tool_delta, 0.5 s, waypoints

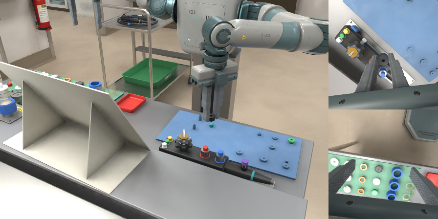R -364 389 1414, 0 100 0, 89 0 -45, 128. L 137 501 789, 0 100 -1, 90 1 43, 25. Base. Camera 1520, -1 52 86, 100 1 0

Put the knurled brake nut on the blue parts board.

R500500500500500500500 L482633545500501562475 B500500500
